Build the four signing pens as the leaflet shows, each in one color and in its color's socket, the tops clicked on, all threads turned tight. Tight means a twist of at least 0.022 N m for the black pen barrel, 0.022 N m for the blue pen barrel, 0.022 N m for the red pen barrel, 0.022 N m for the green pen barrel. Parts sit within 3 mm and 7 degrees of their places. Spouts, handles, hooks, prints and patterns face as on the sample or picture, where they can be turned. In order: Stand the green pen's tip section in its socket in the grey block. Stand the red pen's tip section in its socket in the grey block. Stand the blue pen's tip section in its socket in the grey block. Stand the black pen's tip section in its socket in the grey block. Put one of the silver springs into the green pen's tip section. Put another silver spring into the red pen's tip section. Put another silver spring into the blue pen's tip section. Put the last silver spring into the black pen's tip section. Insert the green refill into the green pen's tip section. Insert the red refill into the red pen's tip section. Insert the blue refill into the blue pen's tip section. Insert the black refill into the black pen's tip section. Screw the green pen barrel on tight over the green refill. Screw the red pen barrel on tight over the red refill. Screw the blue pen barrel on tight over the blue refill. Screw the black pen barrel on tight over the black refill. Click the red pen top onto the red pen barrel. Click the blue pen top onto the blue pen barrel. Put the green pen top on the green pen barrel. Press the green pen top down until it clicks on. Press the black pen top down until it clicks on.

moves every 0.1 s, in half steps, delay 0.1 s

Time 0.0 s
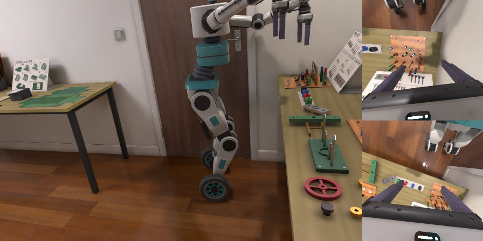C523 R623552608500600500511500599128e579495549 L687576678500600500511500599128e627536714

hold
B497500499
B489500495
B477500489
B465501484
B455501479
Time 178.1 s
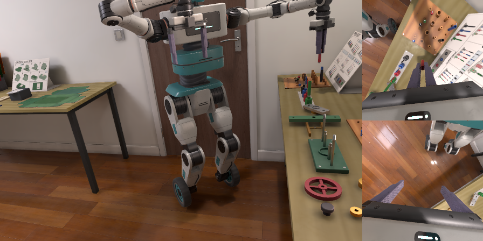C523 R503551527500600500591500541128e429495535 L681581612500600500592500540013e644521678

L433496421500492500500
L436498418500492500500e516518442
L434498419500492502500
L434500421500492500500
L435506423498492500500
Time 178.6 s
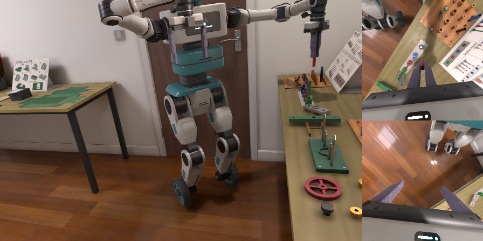C523 R503551527500600500591500541128e429495535 L662580589500600500588500547013e648526663

L437510424498494500500
L450522436498494500500
L461532452500494500500
L479532475
L492526491
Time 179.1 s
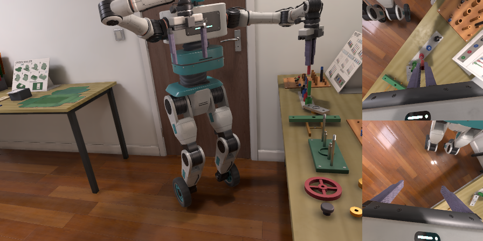C523 R503552527500600500591500541128e429495535 L649585572500600500585500552013e649532647

L500516500
L500508500
L500504500
hold
L500502500
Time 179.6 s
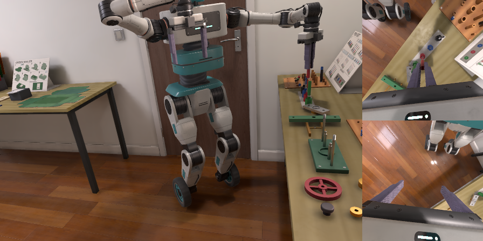C523 R503551527500600500591500541128e429495535 L648589572500600500585500552013e648533646

hold
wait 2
L502508502
L502518502
L500530500
L500538498
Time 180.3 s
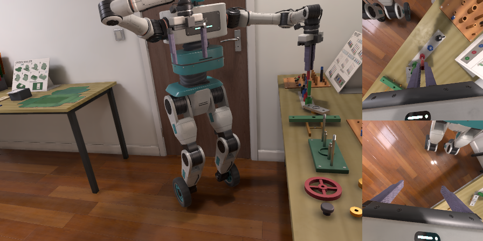C523 R503551527500600500591500541128e429495535 L649592572500600500585500552013e648534647

L500542498e499506504
L498542498e500502500
L498530498e500502500
L500518498e498508502
L500512500e498508502
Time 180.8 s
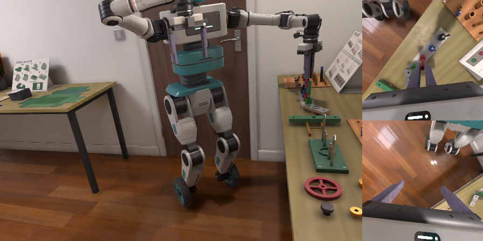C523 R503551527500600500591500541128e429495535 L648601572500600500585500552013e648535647

L500510500e500502500
hold
L500500500
hold
L500502500
hold
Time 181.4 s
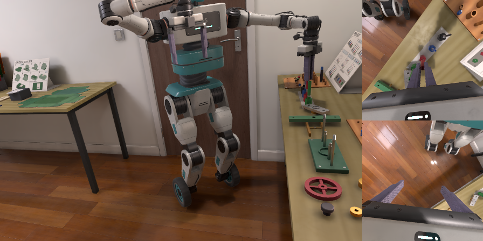C523 R503551527500600500591500541128e429495535 L648603572500600500585500552013e648536647

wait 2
L500502500
hold
L500504500
L500504500500492500500
L500502500500454500500
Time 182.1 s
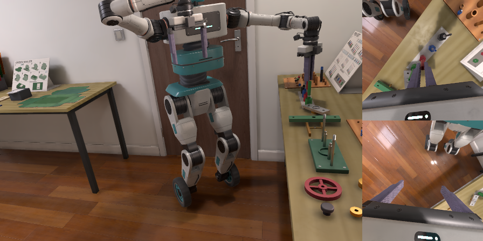C523 R503551527500600500591500541128e429495535 L648604572500600500585500552013e648536647

L500500500500416500500
L500500500500398500500
L500500500500396500500
L500500502500396500500
L500500500500394500500
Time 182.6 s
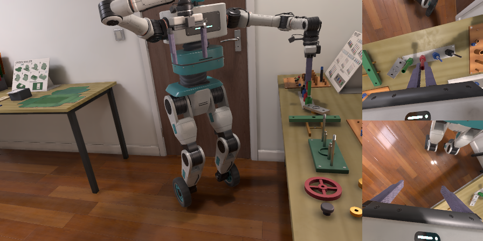C523 R503551527500600500591500541128e429495535 L648604572500600500520500598013e648538647

L500502500500394500500e500498502
L500502500500396500500
L500504502500396500500
L500506502500402500500
L498506502500438500500
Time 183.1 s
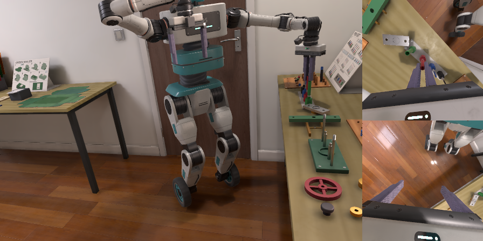C523 R503551527500600500591500541128e429495535 L649604572500600500436500577013e647538647

L498506500500478500500
hold
hold
L500502502
L500498502
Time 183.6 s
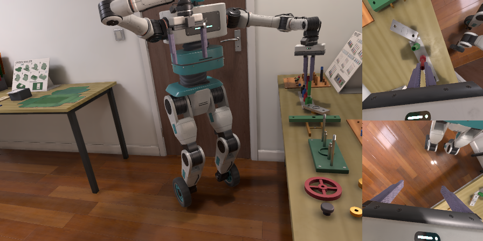C523 R503552527500600500591500541128e429495535 L648604572500600500417501556013e647539647

L500496502
hold
hold
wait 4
L500502498
L500504498500506500500
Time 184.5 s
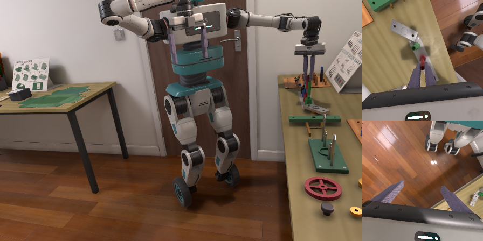C523 R503551527500600500591500541128e429495535 L648603572500600500417500556013e647539647

L500502500500546500500
L500500502500588500500
L500500500500606500500
L500500500500594500500
L500500500500518500500e502494498
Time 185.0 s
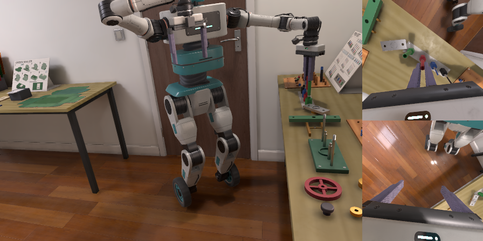C523 R503551527500600500591500541128e429495535 L648604572500600500474500597013e647539647

L500500500500434500500
L500500500500396500500
L498502500500398500500
L500502500500436500500
L500504500
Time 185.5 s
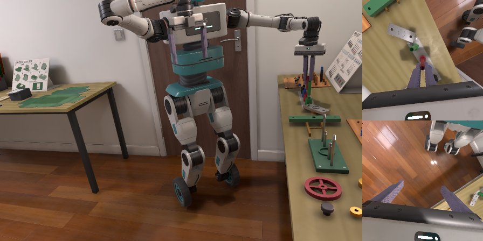C523 R503551527500600500591500541128e429495535 L648604572500600500419500559013e647539647

L500502500500496500500
hold
hold
L500502500500546500500
L502504500500592500500
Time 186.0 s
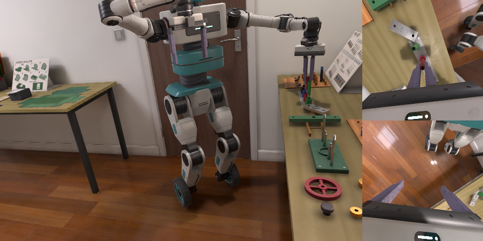C523 R503551527500600500591500541128e429495535 L648604572500600500419500559013e647539647

L502502500500606500500e502490500
L500500500500606500500
L500498500500608500500
L500500498500608500500
L500500498500608500500
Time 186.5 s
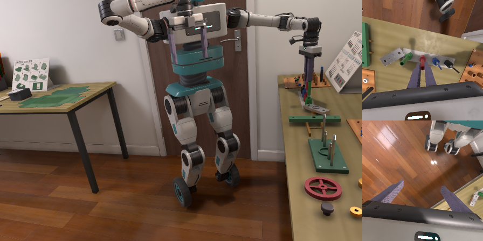C523 R503551527500600500591500541128e429495535 L648605572500600500507500600013e648538647

L500500498500608500500
L500500498500608500500
L500500498500608500500e502490500
L500500500500608500500
L500500500498608500500
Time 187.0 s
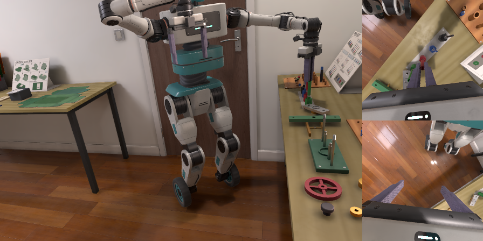C523 R503551527500600500591500541128e429495535 L648605572500600500593500537013e648537646

L500500500498608500500
L500500498500608500500
L500500498500608500500
L500500498500608500500
L500500500498608500500
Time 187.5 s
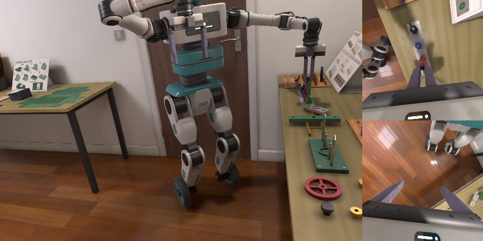C523 R503551527500600500591500541128e429495535 L648605572500600501580500440013e648537646

L500500500498608500500e503488504
L500500500498608500500
L498500500500608500500
L498500500500608500500
L500500500498608500500
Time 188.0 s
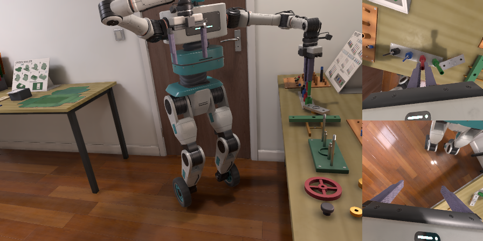C523 R503551527500600500591500541128e429495535 L648605572500600500501500400013e648535647

L500500500498608502500
L500500500500608502500
L500500500500608500500
L500500500498600500500
L500500500498562500500
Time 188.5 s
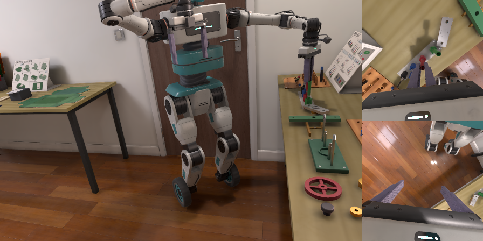C523 R503551527500600500591500541128e429495535 L648605572500600500416500446013e648535647

hold
hold
L500500500500500500500
L500500500500502500510
L500500500500502500506
hold
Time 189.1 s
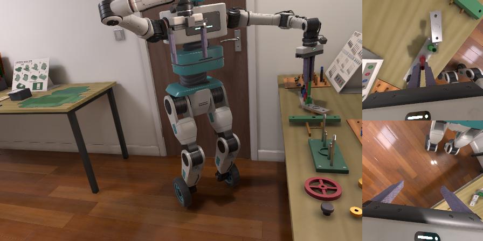C523 R503551527500600500591500541128e429495535 L648605572500600500407500463013e648535647

hold
hold
hold
L500500500500492500500
L500500500500454500500e501492496
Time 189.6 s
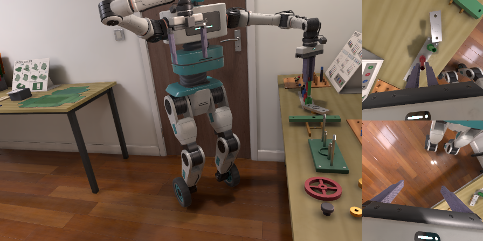C523 R503551527500600500591500541128e429495535 L648605572500600500407500462019e648535647

L500500500500412500500
L502498500500394500500
L500500500500390500500
L500500500500390500500
L500500500500390500500
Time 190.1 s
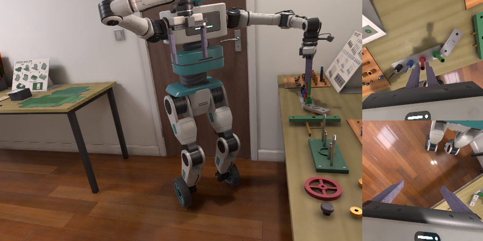C523 R503551527500600500591500541128e429495535 L648605572500600500467500405019e648535647

L500500500500390500500
L500502500500390500500
L500500500500390500500
L500500500502392500500e500498498
L500500500502392500500
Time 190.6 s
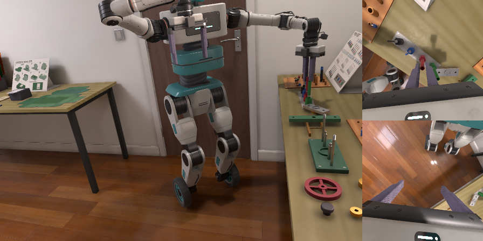C523 R503551527500600500591500541128e429495535 L648605572500600500565500424019e648536647

L500500498500390500500
L500502500500390500500
L500500500500390500500
L500500500500390500500
L500500500500390500500e500500502
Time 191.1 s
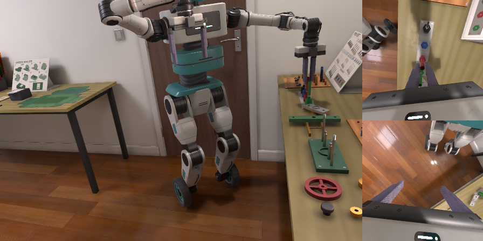C523 R503552527500600500591500541128e429495535 L648605572500600500599500517019e648537647

L500500500500390500500
L500498500500392500500
L500500500500392500500
L500500500500390500500
L500500500500390500500e500502498
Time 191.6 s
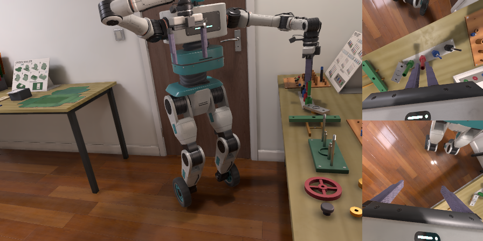C523 R503551527500600500591500541128e429495535 L648605572500600500545500589019e648538647

L500500500500390500500
L500500500500390500500
L498500500500390500500
L500500500500390500500e500500500
L500500500500398500500
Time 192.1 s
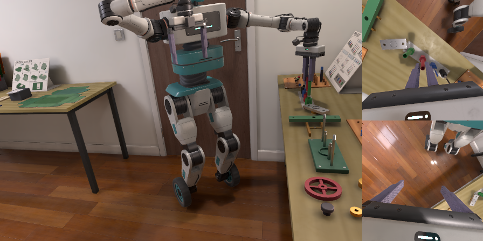C523 R503551527500600500591500541128e429495535 L648605572500600500438500578019e647539647

L502500500500436500500
hold
hold
hold
L500500500500500500491
hold
